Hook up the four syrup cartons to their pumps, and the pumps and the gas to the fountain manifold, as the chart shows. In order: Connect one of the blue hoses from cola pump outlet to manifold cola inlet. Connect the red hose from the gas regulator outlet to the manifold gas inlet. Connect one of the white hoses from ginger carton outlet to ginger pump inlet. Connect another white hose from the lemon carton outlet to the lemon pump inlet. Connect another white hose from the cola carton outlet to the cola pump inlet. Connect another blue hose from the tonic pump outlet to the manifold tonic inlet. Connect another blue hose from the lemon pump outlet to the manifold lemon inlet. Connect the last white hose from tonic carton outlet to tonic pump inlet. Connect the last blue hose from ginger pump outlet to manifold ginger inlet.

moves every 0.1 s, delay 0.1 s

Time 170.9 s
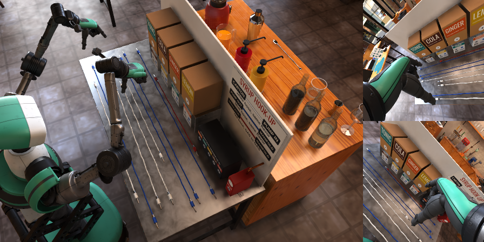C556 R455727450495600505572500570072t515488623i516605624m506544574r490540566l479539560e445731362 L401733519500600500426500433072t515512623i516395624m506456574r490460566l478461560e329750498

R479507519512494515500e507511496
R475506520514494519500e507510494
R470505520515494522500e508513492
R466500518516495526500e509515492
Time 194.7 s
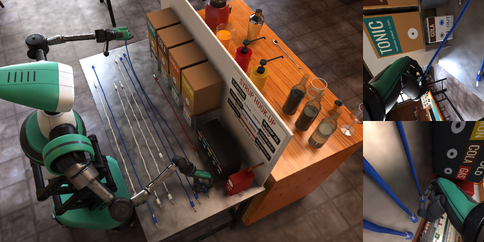C556 R533847379523567430590514542010t517529606i518564607m507544574r490540566l479539560e438810346 L418798608501556583400500501003t518465607i518441608m506455563r490457556l478458551e313767550

R499507499
hold
Rt501500500
Rt501501500i500499501
Rt501500500i500496501
hold
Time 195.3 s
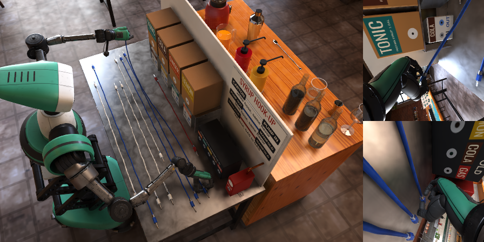C556 R533847379524568430590512542009t518530606i518564607m507544574r490540566l479539560e438810345 L418799608501556583400500501003t518465607i518441608m506455563r490457556l478458551e313767550

hold
Rt499500500i501495500
R498507499
Ri501495500
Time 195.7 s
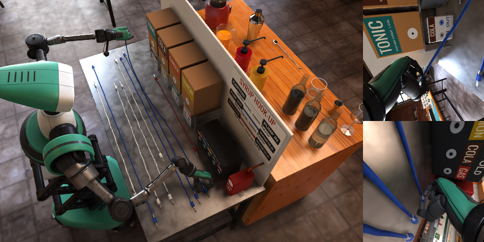C556 R534847379524568430590512542008t518529606i518561608m507544574r490540566l479539560e438810345 L418799608501556583400500501003t518465607i518441608m506455563r490457556l478458551e313767550

Ri500495500
hold
Ri500496500
Ri500496500
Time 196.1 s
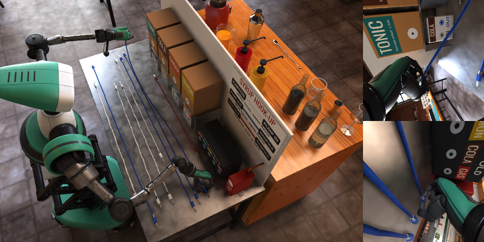C556 R534847379524568430590512542006t517529606i518558608m507544574r490540566l479539560e438810346 L418799608501556583400500501003t518465607i518441608m506455563r490457556l478458551e313767550

Rt501504499i501497499l500500499
Rt501513495i502489494m500500497r500500497l500500498
Rt503521489i504483488l500500497
Rt503522487i505480486m500500497
Rt503523486i505478485m500500497r500500497l501500497
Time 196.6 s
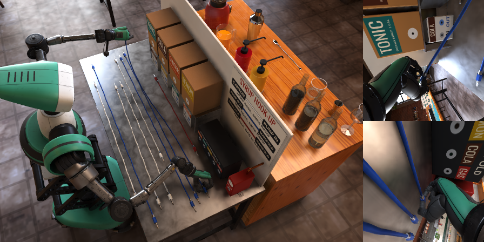C556 R533847379523568430590513542004t517532607i518558608m507544572r491540564l479539557e438810346 L418799608501556583400500501003t518465607i518441608m506455563r490457556l478458551e313767550

Rm500500497
Rm500500497r500500497l501501498
Rm500500497r500500497l500500498
R500506498
R501501498m500500497r499500497l500500498
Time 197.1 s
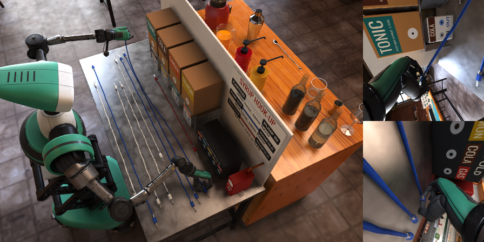C556 R533847379523568430590513542004t517532607i518558608m507544568r491540560l479540555e438810346 L418799608501556583400500501003t518465607i518441608m506455563r490457556l478458551e312767550

R502496499500500501500
R503499500i505478484m500500497r499501498l500501498
R502504501t501518489i504483489r500501499
R501505501t500506497i501494497m500500501r500500501l501500500
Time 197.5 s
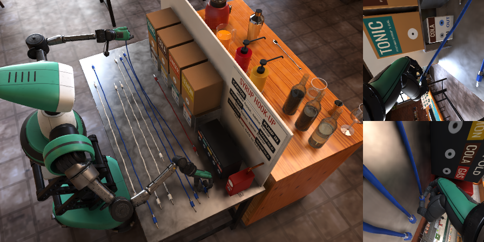C556 R534847379523568430589514542003t519532608i518557608m507544565r490540558l479540552e439810346 L419798608501556583400500501003t518465607i518441608m506455563r490457556l478458551e313767550

Rt500499500i500501500l500499501
Rt500498500i500502500
Rt501497500i500502500
Rt501497500i500503500
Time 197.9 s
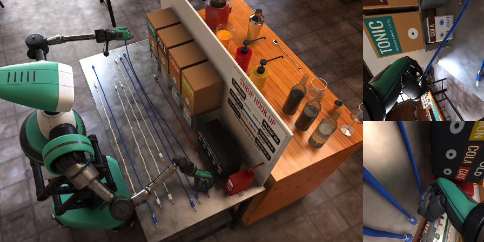C556 R534847379523568430590514542005t518531607i518558608m507544565r490540559l478540553e439810346 L418798608501556583400500501003t518465607i518441608m506455563r490457556l478458551e312767550

Rt500494501i499508500m500500501r500500501l501500501
Rt498490499i498515500m500499505r500500503l500500503
R500502500t498493499i498516500m500500506r500500504
Rt499499498i498514500m499500506r500499503l500500502
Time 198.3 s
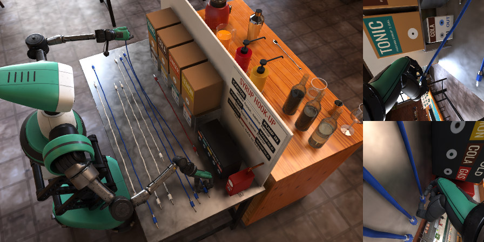C556 R534847379523568430590514542014t518525608i518563607m507544567r490540560l479539554e439810346 L418798608501556583400500501003t518465607i518441608m506455563r490457556l478458551e312767550

R500501500m499500504r500500502l500500502
R500495500t500502500i499505501r500500502
R500489500t500502500i500501501m500500502r500501503l501500504e503494497
R500486500t500504500i501491501
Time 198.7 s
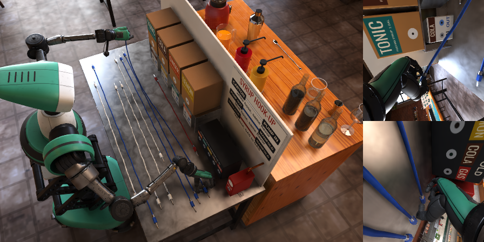C556 R534847379523568430590514542021t517523606i516577607m506543573r490540563l478539557e439810346 L419799608501556583400500501003t518465607i518441608m506455563r490457556l478458551e312767550

R500487500i501489501 Li502511493
R500490500t500502500i501490500r500500501
R500493500
R500494500
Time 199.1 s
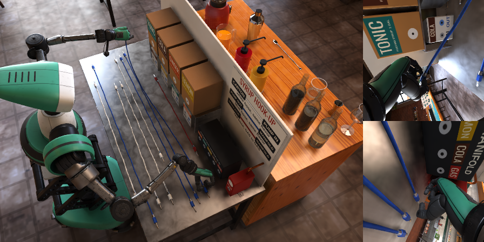C556 R534841379523568430589514542013t517527606i517567608m506543574r490540566l479539560e440808345 L419798608501556583400500501003t518465607i518441608m506455563r490457556l478458551e312767550

R500494500t500501500
hold
Rt500502499i501496499m500500499r500500499l500500499
Rt500501500i500499500m500500499r500501500
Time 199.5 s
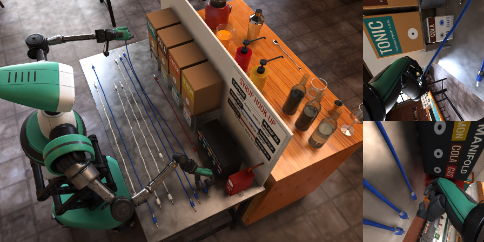C556 R534839379523568430590514542012t517528606i517565608m506543574r490540566l479539560e440808345 L419798608501556583400500501003t518466607i518441608m506455563r490457556l478458551e312767550

Rt500503499i500497499r500500499
Rt500501501i499501501m500500501r500500501
R499504499m500500501
R498509499l500500501
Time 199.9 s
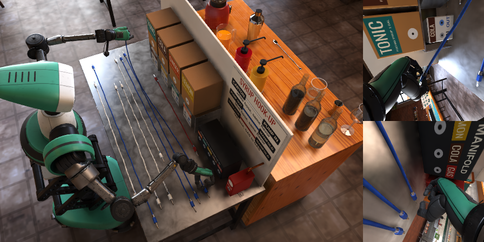C556 R534839379523568430590514542008t517530606i518564608m506543574r490540566l479539559e440808345 L419798608501556583400500501003t518466607i518441608m506455563r490457556l478458551e312767550

R498511499
R499511500
R500511500
R500511500
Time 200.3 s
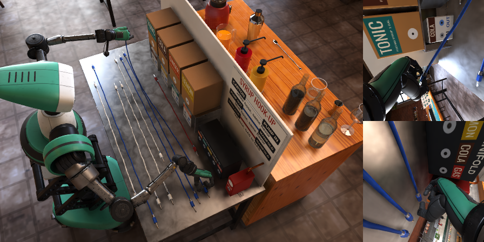C556 R534844379523568430590514542009t517530607i517564608m506543574r490540567l479539560e439809345 L419798608501556583400500501003t518466607i518441608m506455563r490457556l478458551e312767550

R500511500
R500511499
R499508500
hold
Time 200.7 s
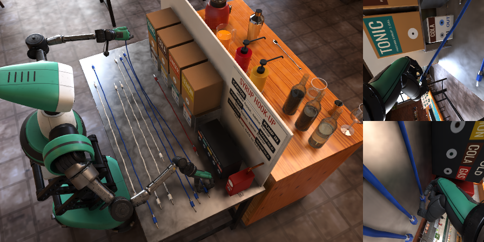C556 R534847379523568430590513542008t517530607i518564607m506543574r490540567l479539560e439810346 L418798608501556583400500501003t518466607i518441608m506455563r490457556l478458551e312767550

Ri500501501
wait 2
Rt500503500i500499501
Rt500505500i500496501
hold
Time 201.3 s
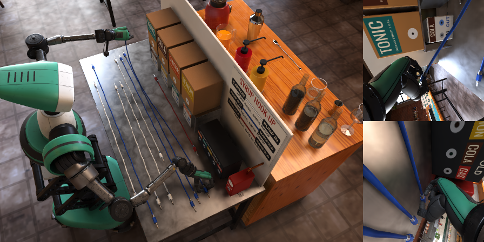C556 R534847379524568430590512542008t517530607i518564607m506543574r490540567l479539560e438810346 L418799608501556583400500501003t518466607i518441608m506455563r490457556l478458551e313767550

Ri500496501
R498507499499500502500t500502500i500495500
Rt501500498i501496498r500500499l500500499
Rt502509494i503488494m500500497r500500497l500500498
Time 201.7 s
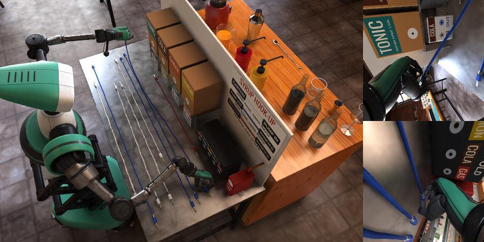C556 R534847379524568430590512542003t517534607i518562608m506543574r490540567l479539560e439810346 L418799608501556583400500501003t518466607i518441608m506455563r490457556l478458551e312767550

Rt503517489i504482489l501500497
R498507499t502520488i504480488m500500497r500500497
Rm500500497r500500497l501501497
Rt502520487i504481489m500500497r500500497
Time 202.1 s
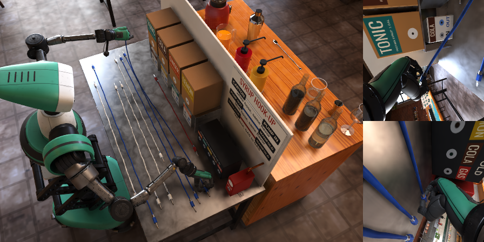C556 R534847379523568430590512542001t518535606i518560606m506543571r490540563l479539557e439810346 L418799608501556583400500501003t518466607i518441608m506455563r490457556l478458551e313767550

Rm500500497r500500497l500500498
Rm500500497r500500497l500500498
R499505499
R499498500i504480488m500500497r500501497l500501498
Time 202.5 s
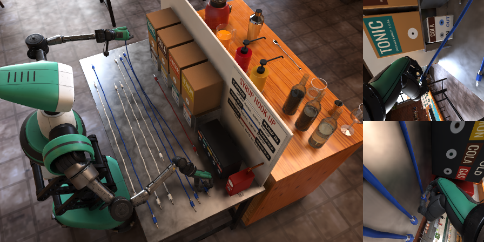C556 R534847379523568430590512542001t519535606i518560607m506543567r490540560l479540554e439810346 L418799608501556583400500501003t518466607i518441608m506455563r490457556l478458551e312767550

R498488501
R496476503500498500500t501520486m500500497l500501498
R493469504500496498500t500517489i503483490m500501498r499501498l500501498
R488464506499492496500t500512492i502487493m500501497
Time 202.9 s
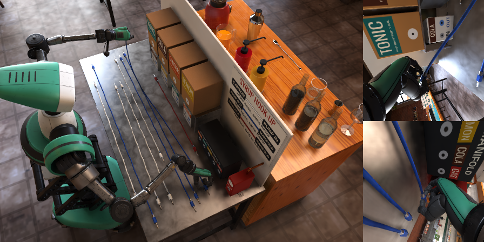C556 R533841380525568431589513544001t519535607i519560608m506543564r490541557l479541552e439809345 L419798608501556583400500501003t518466607i518441608m506455563r490457556l478458551e313767550

R486460507499489495500t499510494i501490495l500501498
R485457507499487495500i502490494m500501499r500501499
R485455505499486494500t500512492i502488493r500502499e492470473
R487454502499485494500t501514491i503486491l500500501
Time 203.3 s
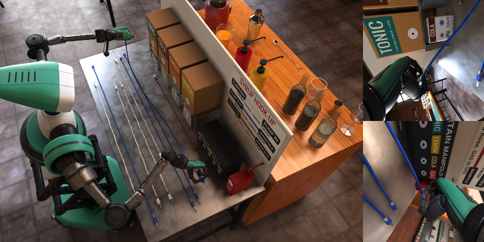C556 R527823383542564435581507559002t518535606i518560608m506545562r490542556l478542550e436802336 L419798608501556583400500501003t518466607i518441607m506455563r490457556l478458551e312767550

R489453501499485494500t502517490i504484490r500501500
R490453500499486494500t502519488i504482488
R490456500499487494500t502521486i504480486
R494471501500491497500
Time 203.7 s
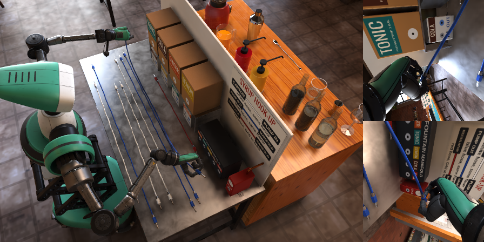C556 R523802384561557445567501575002t518535606i518560608m506545562r490543556l478542551e431784324 L419798608501556583400500501003t518466607i518441607m506455563r490457556l478458551e312767550

R498489501t503522486i505479486
R501499500500499500500t503521487i504480487
R501501499500500500500t502517490i503484490l500500499
R500500499t501513493i503488493m500501499r500501499
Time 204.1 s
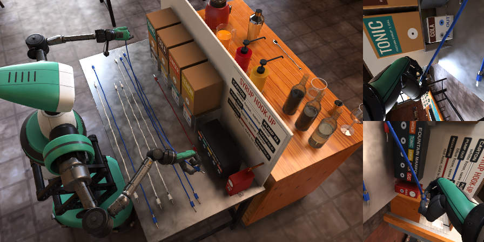C556 R522798385565556449562500578002t518535607i518559608m506545562r490543556l478542551e428771321 L419799608501556583400500501003t518466607i518441607m506455563r490457556l478458551e312767550

Rt501510494i502489494
hold
Rm500499501 L499499500
hold
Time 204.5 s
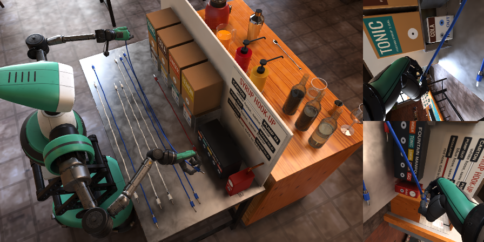C556 R522798384565556449562500578003t518535606i518559608m506546561r490544555l477542550e428770321 L419798608501556583400500501003t518466607i518441607m506455563r490457556l478458551e312767550

Rr500499501l501500501 L499500499
L499500499
Lt500490495
hold
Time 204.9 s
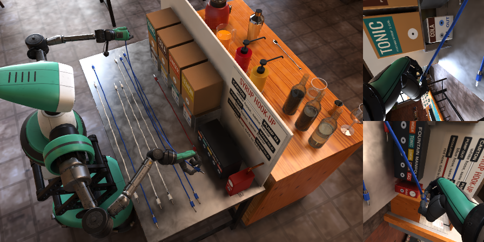C556 R522798384565556449562500578002t518535606i518559608m506545562r490543556l478542551e428770321 L418798608501556583400500501003t518466607i518441607m506455563r490457556l478458551e312767550

hold
hold
hold
hold
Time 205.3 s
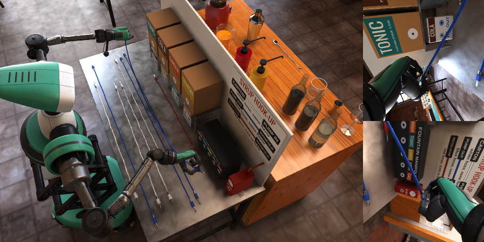C556 R522798384565556449562500578002t518535606i518559608m506545562r490543556l478542551e428770321 L418798608501556583400500501003t518466607i518441607m506455563r490457556l478458551e312767550

hold
hold
hold
hold
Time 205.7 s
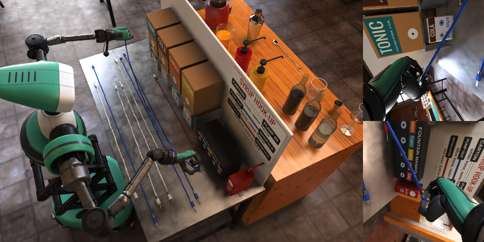C556 R522798384565556449562500578002t518535606i518559608m506545562r490543556l478542551e428770321 L418798608501556583400500501003t518466607i518441607m506455563r490457556l478458551e312767550

hold
hold
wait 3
Le501495499
hold
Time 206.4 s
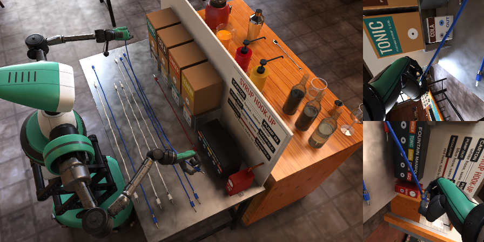C556 R522798384565556449562500578002t518535606i518559608m506545562r490543556l478542551e428770321 L418798608501556583400500501003t518466607i518441607m506455563r490457556l478458551e312767550

Re501500500 Le500492500
hold
Le501492499
Le500490499
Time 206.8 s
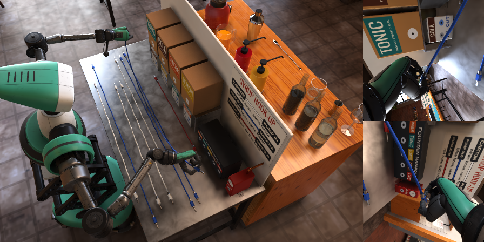C556 R522797384565556448562500578002t518535606i518559608m506545562r490543556l478542551e428771321 L418799608500556583400499501003t518466607i518441607m506455563r490457556l478458551e312764550

Le500490499
Le501489499
Le501489499
Le501490499
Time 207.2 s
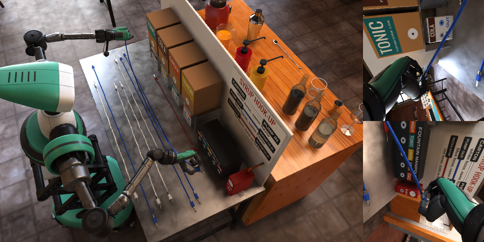C556 R522798384565556449562500578002t518535606i518559608m506545562r490543556l478542551e428770321 L418798608501556583400500501003t518466607i518441607m506455563r490457556l478458551e313760549

hold
hold
hold
hold
hold
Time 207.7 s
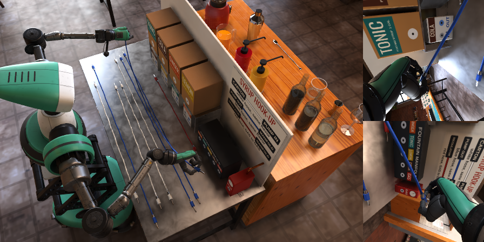C556 R522798384565556449562500578002t518535606i518559608m506545562r490543556l478542551e428770321 L418798608501556583400500501003t518466607i518441607m506455563r490457556l478458551e313757549

Re501511501
R500499501e502522503
Re501531504
R500498500e500533505
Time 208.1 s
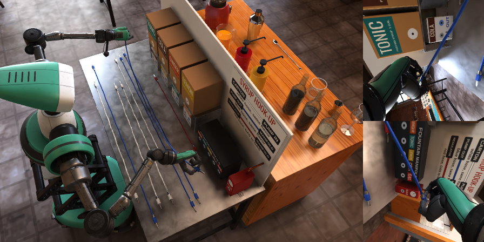C556 R522797385565556449562500578002t518535606i518559608m506545562r490543556l478542551e428775321 L418798608501556583400500501003t518466607i518441607m506455563r490457556l478458551e313758549

Re500536508
Re500527507
hold
hold
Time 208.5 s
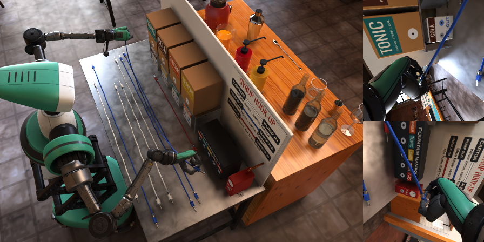C556 R522798384565556449562500578002t518535606i518559608m506545562r490543556l478542551e429789324 L418798608501556583400500501003t518466607i518441607m506455563r490457556l478458551e313757549

hold
R498504504500492501500t500510495i502489493 L500500489499508500500
R498508507501484502500 L500500477498516500500
R497509507501482502500 L499498472498518500500t500489495i503512492
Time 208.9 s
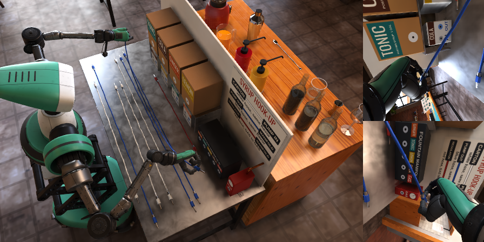C556 R522799386568557454556501583002t517535606i518559608m506545562r490543556l478542551e427789323 L419799605507557582400500509003t518466607i518441607m506455563r490457556l478458551e312756548

R497509506501482502500t501512494i503487492 L500499472498519500500t500487494i503514491
R498509507501481502500t501511495i502488493 L502501474498519501500t501485492i503516489
R499509508501481502500t502514493i503486491 L503503476497519501500t502483490i501517488
R498509508501482502500t502516492i502484490 L505503478497519500500t503480488i503519486
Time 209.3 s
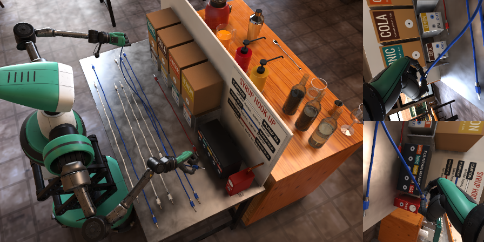C556 R521803390577559475531501595002t517534607i518559608m506545562r490543556l478542551e422793321 L420799593529559576407499536003t517466607i519441607m506455563r490457556l478458551e308744543

R498509507501482502500t502518489i504483488 L508504479498519500500t504478486i505520485
R499510506501482502500t503521488i505481487 L513507480498519500500
R500509507501482502500t503522486i505479485 L515511482497519500500e535484500
R499509508501481502500 L515513486497519501500e525501508
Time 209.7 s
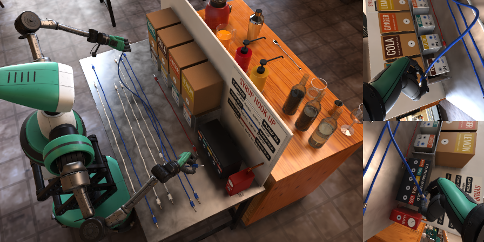C556 R521807393579561497504500600002t517534607i518559608m506545562r490543556l478542551e420793320 L425801584548561563420500560003t518466607i518441607m506455563r490457556l478458551e324721536

R498508508501481502500 L515514489497519501500e525506511
R498508508501481502500 L517514490497519500500e527508513
R499508507501482502500 L518514490498519500500e528510513
R499509506501482502500 L518515490498519500500
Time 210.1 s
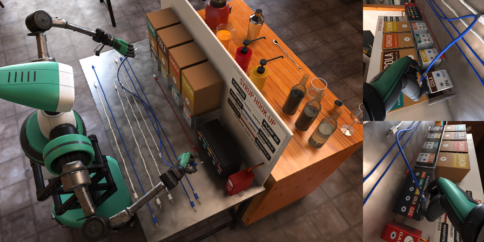C556 R520811398575563519477499597002t518534607i518559608m506545562r490543556l478542551e422792321 L433807578563563545441502580003t518466607i518441607m506455563r490457556l478458551e335723540

R499509507501483502500t503521487i505480486 L517514491498517500500
R500504505501489501500t502517490i504484489m500500499r499501499l500500499 L511507495499510500500
Rt501512494i503488493m500501499
Rt500510495i502489494e501498500 L499499499t502479487i504519487
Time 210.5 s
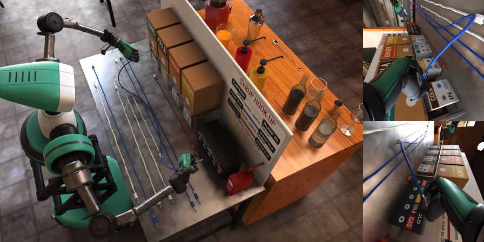C556 R520814401569564534458497591002t518534607i518559608m506545562r490544556l478542550e427793324 L439812575570564530458503591003t518466607i518441607m506455563r490457556l478458551e345728544

Ri502489493 Lt501483490i503515490m500500499r500500499l500500499
Rm500500501l501500501 Lt500488494i502511493m500500498r500499498
Lt500490495i501510494m500500499r500500499
Ll501500500
